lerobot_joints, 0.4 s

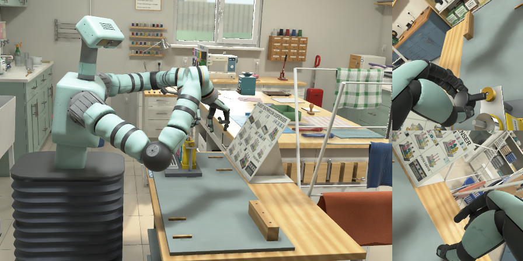R joints 54 51 -1 113 115 -137 73, 496 -264 274, 0 0 -100, 94 34 0, 26, tips 12 13 104, 13 66 106, 6 36 62. L joints 85 54 -57 117 101 -77 50, 445 27 224, 0 -2 -100, -57 82 -2, 17, tips 13 -24 104, 21 -54 105, 6 -53 105. Torso joints 246. Base. Camera 164 -1729 631, 17 96 -24, 99 -16 5
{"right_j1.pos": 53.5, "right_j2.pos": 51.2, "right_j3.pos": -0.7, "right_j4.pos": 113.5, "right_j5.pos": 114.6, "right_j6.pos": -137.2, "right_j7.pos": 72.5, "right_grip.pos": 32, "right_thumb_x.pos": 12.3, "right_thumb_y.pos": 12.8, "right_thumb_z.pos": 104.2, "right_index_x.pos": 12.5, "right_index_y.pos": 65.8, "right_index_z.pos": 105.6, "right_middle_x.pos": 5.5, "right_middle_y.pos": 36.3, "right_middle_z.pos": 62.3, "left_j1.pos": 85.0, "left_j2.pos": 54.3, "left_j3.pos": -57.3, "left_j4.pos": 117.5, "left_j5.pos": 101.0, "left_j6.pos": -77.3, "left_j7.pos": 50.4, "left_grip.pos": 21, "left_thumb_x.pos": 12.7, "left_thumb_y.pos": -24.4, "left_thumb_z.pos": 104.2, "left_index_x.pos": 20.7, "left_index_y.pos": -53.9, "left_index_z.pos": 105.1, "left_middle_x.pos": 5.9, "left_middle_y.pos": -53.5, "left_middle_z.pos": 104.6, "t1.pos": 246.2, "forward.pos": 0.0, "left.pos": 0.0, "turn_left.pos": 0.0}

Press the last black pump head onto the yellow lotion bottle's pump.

{"right_j1.pos": 53.7, "right_j2.pos": 51.2, "right_j3.pos": -0.8, "right_j4.pos": 113.4, "right_j5.pos": 114.6, "right_j6.pos": -137.2, "right_j7.pos": 72.6, "right_grip.pos": 32, "right_thumb_x.pos": 11.9, "right_thumb_y.pos": 12.8, "right_thumb_z.pos": 104.2, "right_index_x.pos": 12.6, "right_index_y.pos": 65.7, "right_index_z.pos": 104.8, "right_middle_x.pos": 5.5, "right_middle_y.pos": 36.3, "right_middle_z.pos": 62.4, "left_j1.pos": 81.0, "left_j2.pos": 57.7, "left_j3.pos": -54.7, "left_j4.pos": 117.2, "left_j5.pos": 105.1, "left_j6.pos": -75.1, "left_j7.pos": 38.9, "left_grip.pos": 3, "left_thumb_x.pos": 14.7, "left_thumb_y.pos": -43.5, "left_thumb_z.pos": 98.1, "left_index_x.pos": 19.0, "left_index_y.pos": -44.7, "left_index_z.pos": 102.1, "left_middle_x.pos": 5.3, "left_middle_y.pos": -45.1, "left_middle_z.pos": 101.0, "t1.pos": 246.2, "forward.pos": 0.0, "left.pos": -0.2, "turn_left.pos": 0.0}
